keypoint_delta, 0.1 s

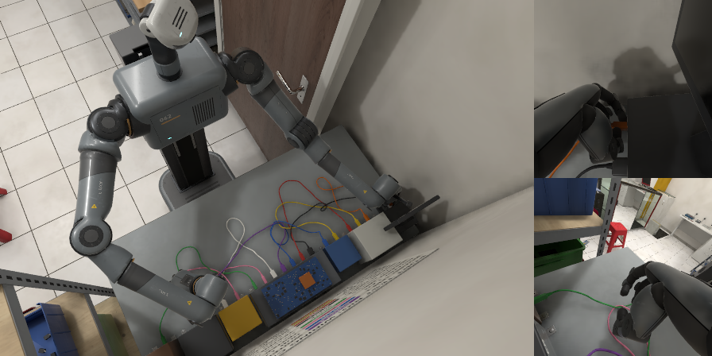R -188 1215 54, -8 97 -24, -83 6 55, 10, tips 17 28 107, 26 65 109, 6 44 75, -13 40 66. L 587 1304 401, 10 92 -37, -58 -25 -77, 0, tips 8 -38 105, 25 -56 110, 6 -45 63, -14 -43 57. Base. Camera 1342, 7 93 36, 100 -7 0

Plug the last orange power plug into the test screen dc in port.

R501502497499499501499499501t500500500i500500500m500500500r500501500 L501497487501501501501500501t514478485i498525478m500499499r500500500
